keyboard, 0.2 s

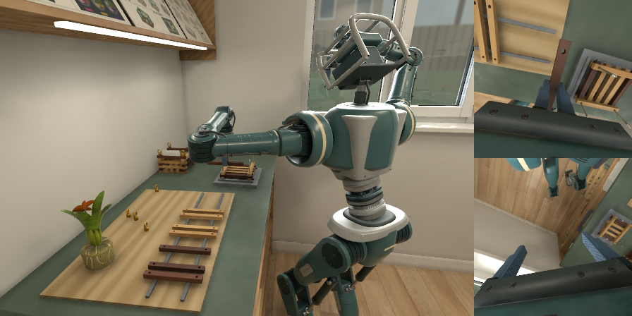R 448 93 1218, 0 100 0, -89 0 -46, 110. L -56 393 1046, -1 100 0, 16 0 99, 15. Base. Camera 550, -1 34 94, 100 2 0

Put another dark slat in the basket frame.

L> d13 r1 w45 x15
